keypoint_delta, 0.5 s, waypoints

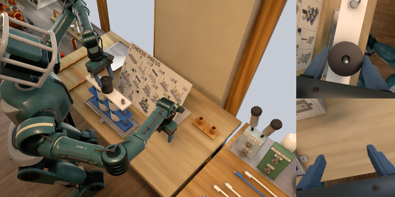R 68 1085 651, -1 100 -1, 70 0 -72, 75. L -195 944 852, 22 95 -23, -72 -1 -70, 58. Base. Camera 1213, 0 78 62, 100 0 0

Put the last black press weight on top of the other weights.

R500500500 L500501500488500488512500512 B500500500
